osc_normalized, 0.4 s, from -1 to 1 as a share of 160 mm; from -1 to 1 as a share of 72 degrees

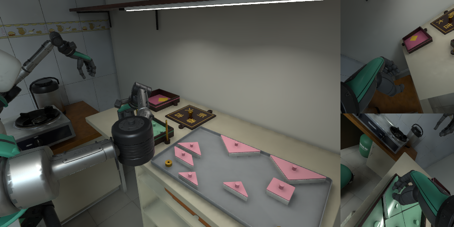R 528 69 70, -1 0 -100, -13 99 0, 5, tips 14 36 124, 24 56 126, 6 57 126, -10 42 57, -22 42 52. L 533 425 244, 1 -1 -100, -99 -16 -1, 36, tips 15 -22 125, 21 -72 126, 4 -73 125, -12 -73 122, -27 -75 109. Base. Camera 156 -640 529, 60 66 -46, 73 -68 -3

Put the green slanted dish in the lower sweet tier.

[0.001, 0.003, -0.061, 0.000, 0.000, 0.000, 1.00, 0.000, 0.000, 0.000, 0.000, 0.000, 0.000, 0.000, 0.000, 0.000, 0.000, 0.000, 0.000, 0.000, 0.000, 0.000, 0.000, 0.000, 0.000, 0.000, 0.000, 0.000, 0.25, 0.000, 0.000, 0.000, 0.000, 0.000, 0.000, 0.000, 0.000, 0.000, 0.000, 0.000, 0.000, 0.000, 0.000, 0.000, 0.000, 0.000, 0.000]
